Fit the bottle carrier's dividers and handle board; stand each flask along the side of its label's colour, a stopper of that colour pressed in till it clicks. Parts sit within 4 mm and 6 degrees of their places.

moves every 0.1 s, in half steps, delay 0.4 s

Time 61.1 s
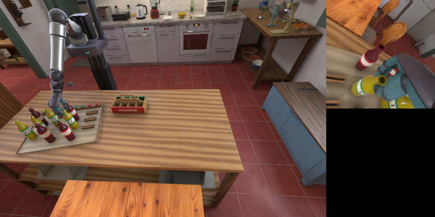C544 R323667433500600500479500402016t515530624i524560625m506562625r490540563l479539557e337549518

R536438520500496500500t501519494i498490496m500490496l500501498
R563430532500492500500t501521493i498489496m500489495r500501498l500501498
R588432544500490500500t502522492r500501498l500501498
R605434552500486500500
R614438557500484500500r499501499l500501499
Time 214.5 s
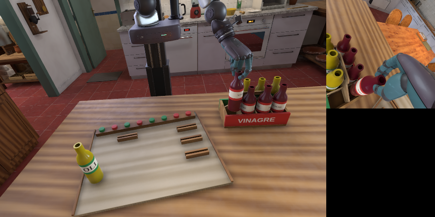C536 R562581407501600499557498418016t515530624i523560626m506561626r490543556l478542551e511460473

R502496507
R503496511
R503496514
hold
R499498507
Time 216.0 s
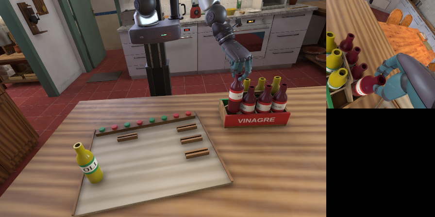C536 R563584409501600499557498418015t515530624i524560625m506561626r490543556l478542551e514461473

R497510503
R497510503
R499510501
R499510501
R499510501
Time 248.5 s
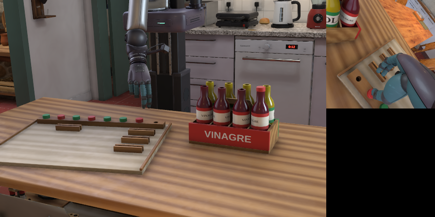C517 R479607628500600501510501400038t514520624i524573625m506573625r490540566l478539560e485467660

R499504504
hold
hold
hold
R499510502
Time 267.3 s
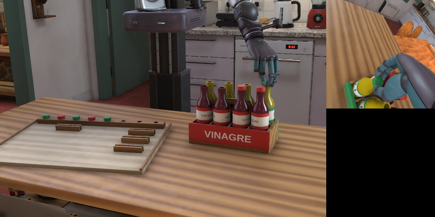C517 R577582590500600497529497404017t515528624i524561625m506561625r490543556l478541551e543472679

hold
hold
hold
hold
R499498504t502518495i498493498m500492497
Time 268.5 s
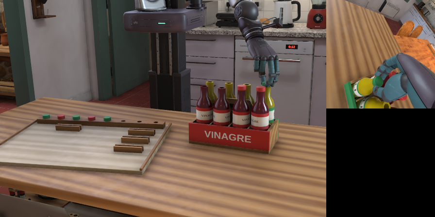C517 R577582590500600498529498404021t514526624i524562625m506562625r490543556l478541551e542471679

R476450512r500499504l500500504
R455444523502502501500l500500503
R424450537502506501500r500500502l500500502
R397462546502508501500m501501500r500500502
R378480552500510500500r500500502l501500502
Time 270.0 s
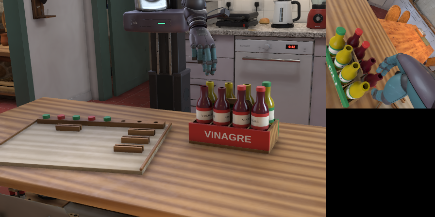C517 R530574608500600499514499401039t515520624i524574625m507574625r490540566l478539559e519448682

R368542548500514500500
R371546547500516500500
R373548548501516498500
R375554549501514498500
R375556549500514500500e415546464
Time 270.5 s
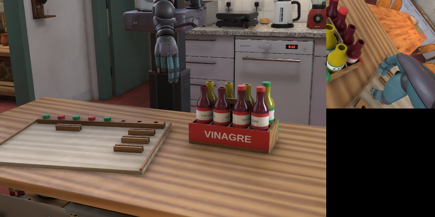C517 R502582618500600499503499400039t515520624i524574625m507574625r490540566l478539560e503448676

R376560549500512500500e417552464
R379562548500512500500e414558467
R381568549500512500500
R385572548500510500500
R397572544500508500500
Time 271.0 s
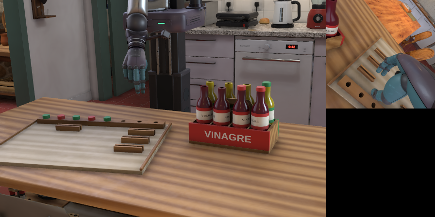C517 R475593627500600500492500400039t515520624i524574625m507574625r490540566l478539560e485454669

R413568537500506500500
R441558527
R464548516
R484530509
hold
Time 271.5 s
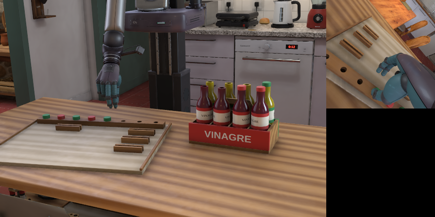C517 R452608636501600500485500401039t515520624i524574625m507574625r490540566l478539560e466468663

hold
hold
R502510501
R502522501499502502500t500505500i500496500m500495500
R502526501
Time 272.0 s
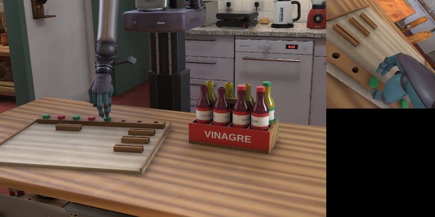C517 R445616639501600500484500401039t515520624i524574625m507574625r490540566l478539560e458477661

R502524501i500496500m500495500
Rt500504500i500496500m500495500
Ri500496500m500495500
Rt500504500i500496500m500495500
R499500502t500504500i500496500m500498500
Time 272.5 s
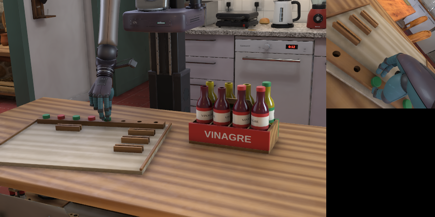C517 R446619638500600500483500401031t515524624i524570625m507570625r490540566l478539560e458480660

Rt500504500i500496500m499500500
Rt500499500i500496500
Ri500495500
Rt500505499i499498499m500498499
Rt501515496i499495498m500494497r500500498l501500498
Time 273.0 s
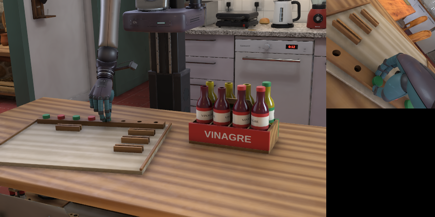C517 R446620638500600500483500401022t515527624i524564625m507566626r490540566l478539560e459482659

R500498504t502523493i498492497m500490496r500500497
R500484504t502524492i498489496m500490496l501500497
R502466501t502522493r500500497
R514440497500498500500t502521493r500500497l501500498
R531422492500496500500l501500498
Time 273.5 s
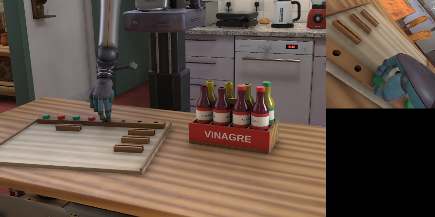C517 R446620638500600500483500401019t515529624i524563625m506564624r490540565l479539559e458482659

R562414483500492500500r500500497l500500498
R587414475500486500500
R606422468500480500500r500501497l500500498
R616428465501476498500
R621434463501474498500r500501498l500501498e579438528
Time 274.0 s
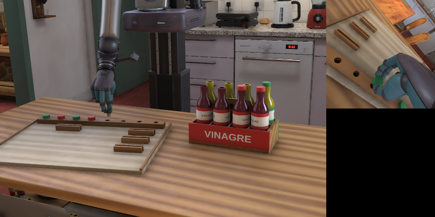C517 R449610637500600500484500401018t515530624i524563625m506563624r490540561l479539555e461474661

R624436462500472500500e576444531
R626440460500470500500e569450533
R626442460500468500500r500501499l500501499e556456534
R625442460498466499500
R623442457498466499500
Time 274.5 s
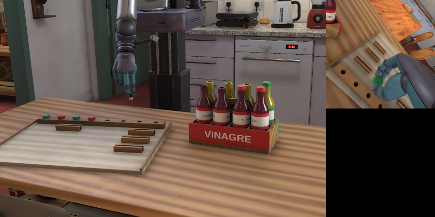C517 R471595630500600500500500400018t515530624i524563625m506563624r490541557l479540552e476458667

R623444457499466497500r499502499l500501499
R624446455501466498500
R626448456500466500500
R627452454498466499500
R629456455498466499500
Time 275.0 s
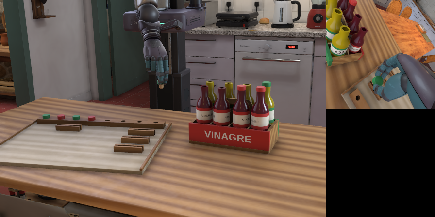C517 R498583621500600499523500403018t515530624i524563625m506563624r490542556l478541551e488448674

R629460453498466499500
R629466453498466499500
R629476453499468497500
R631488454499470497500
R628500457499474497500
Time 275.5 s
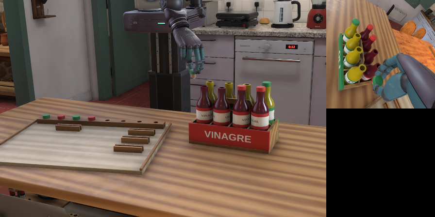C517 R525573611500600499546499411018t515530624i524563625m506563624r490543556l478542551e490446676

R615512462498478499500
R592522471498484499500
R563528481
R533532491
R513522499
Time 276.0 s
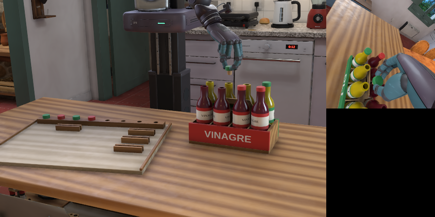C517 R552570600501600499565499424018t515530624i524563625m506563624r490543556l478542551e489455668

R504512501
hold
hold
hold
hold
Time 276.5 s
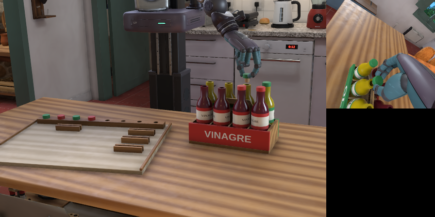C517 R563576597501600499569499427018t515530624i524563625m506563624r490543556l478542551e495464662

R497498503
R496500505
hold
R499502504
R499504504
R499506504
R499508504
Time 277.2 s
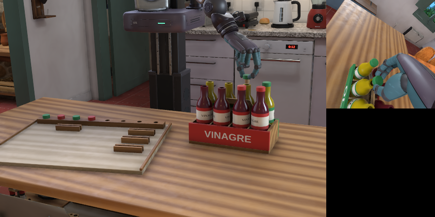C517 R563577597501600499569498427018t515530624i524563625m506563624r490543556l478542551e496464662

R499510504
R499510502
R499512502
R499512502
R499512504
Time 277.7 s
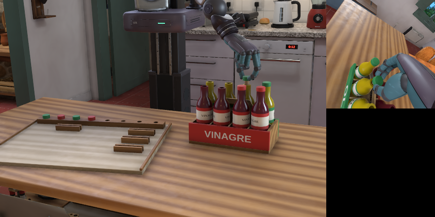C517 R562578597501600499569498427018t515530624i524563625m506563624r490543556l478542551e496465661

R499512504
R498512506
R498512506
R498516506
R497520507
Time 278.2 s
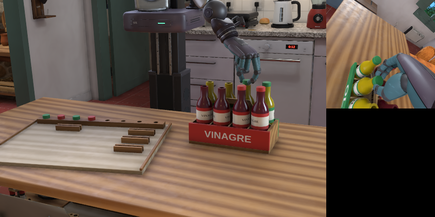C517 R562581597501600499569498427018t515530624i524563625m506563624r490543556l478542551e497467660

R495524507
R495528509
R495530509
R495530509
R499498502502500501500
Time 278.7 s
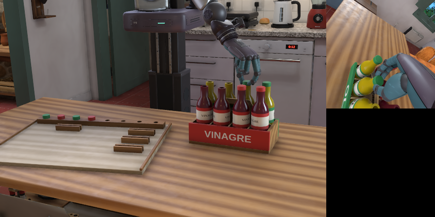C517 R563582597502600498569497427018t515530624i524563625m506563624r490543556l478542551e498467660

hold
hold
hold
hold
hold
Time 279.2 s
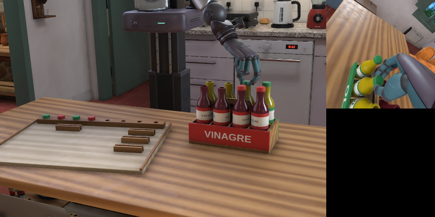C517 R563582597501600498569497427018t515530624i524563625m506563624r490543556l478542551e498468660

R497498503501500503500t501512497i499494499m500495499
R497496503t500501500i500499500m500499500
Rt500498500i500502500m500502500
R499496504t500496500i500504500m500504500
Rt500494500i500506500m500507500r500499502l500499501
R499494504t500498500i500502500m500502500r500498504l501498503
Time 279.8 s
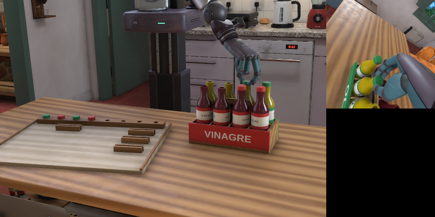C517 R562582597501600499569498427019t515530624i524563625m506563625r490543556l478542551e497467660

R499480504t500494500i500506500m500506500r500499504l500499503
R493464506t500496500r501497504l501499506
R476448512500504500500i500505500r500499505l501499504
R454442521500510500500r500499505l500500503
R420448531500520500500l500500502
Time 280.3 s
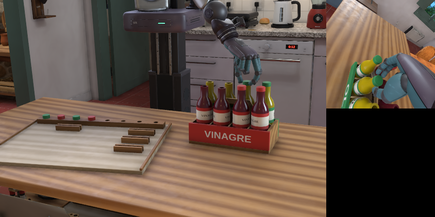C517 R562581597500600499569499427029t515524624i524568625m506569625r490542558l478541552e497467660

R394464541500532500500r500500502
R377488547501542498500r500500502l501499502
R372508550501546498500
R371522547500550500500
R374530544500550500500
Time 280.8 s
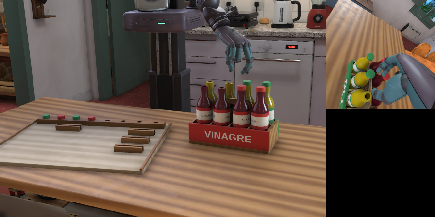C517 R554572600500600499563499422038t515520624i524574625m506573625r490540565l478540558e494458666

R379534542500550500500
R384538541502550501500
R386540540501550503500
R391540540501550503500
R393540539499550502500
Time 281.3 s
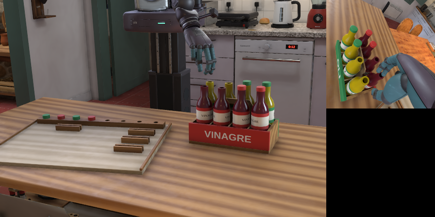C517 R528575610501600499534499406038t515520624i524574625m506573625r490540566l479539559e502447677

R393538539500550500500
R391540538500550500500
R393538539500550500500
R393540540501552503500e518540470
R393538539501552503500e512542468
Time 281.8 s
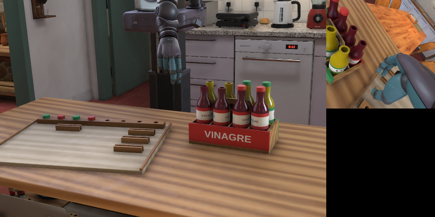C517 R504583617501600499498499400038t515520624i524574625m506573625r490540566l479539559e511449677

R391538540502550501500e502544467
R389538539500550500500e488544463
R386538542500550500500
R386540542500550500500
R379542544500550500500
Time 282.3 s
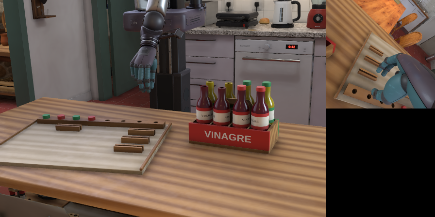C517 R482592625500600500462500408038t515520624i524574625m506573625r490540566l479539559e513456671

R374544544500550500500
R371546545502548501500
R374548544502544501500
R386550542501538503500
R402552538499530502500
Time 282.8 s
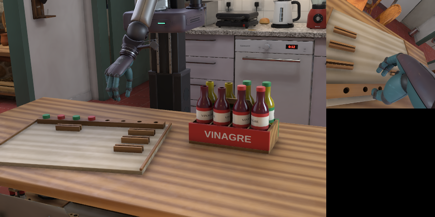C517 R458600633501600500431501427038t515520624i524574625m506573625r490540566l479539559e507466663

R432548528
R461542517500508500500
R484528509
R494514504
hold
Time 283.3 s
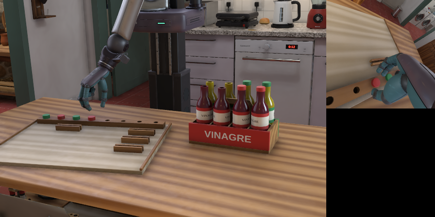C517 R434611641501600501414501450038t515520624i524574625m506573625r490540566l479539559e492477655

hold
hold
R501506503
R501514503497500501500
R501520503
R501522503t500505500i500496500m500496500e510530491
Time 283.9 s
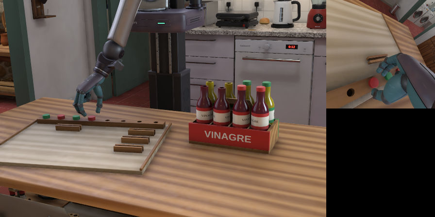C517 R431616642501600501413501451038t515520624i524574625m506573625r490540566l479539559e487483653

R499518502e509524493
R499514502i500496500e508518495
Rt500504500i500496500m500496500e503510497
Rt500504500i500496500
Ri500496500m500496501
